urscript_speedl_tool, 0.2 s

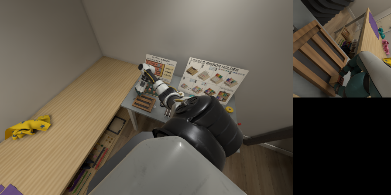R -56 685 508, -26 96 9, -39 -1 -92, 6, tips 16 32 124, 16 62 125, 7 45 63, -10 43 56, -22 42 51. Base. Head -44 55. Camera 737, 0 82 57, 100 0 0

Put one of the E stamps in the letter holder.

speedl(in_tool([-0.008, -0.005, 0.019, -0.07, -0.02, 0.00]), a=5)
rq_move(255)
set_thumb([0.000, 0.000, 0.000])
set_index([0.000, 0.000, 0.000])
set_middle([0.000, 0.000, 0.000])
set_ring([0.000, 0.000, 0.000])
set_little([0.000, 0.000, 0.000])
set_base([0.000, 0.000, 0.00])
set_head([0.00, 0.00])
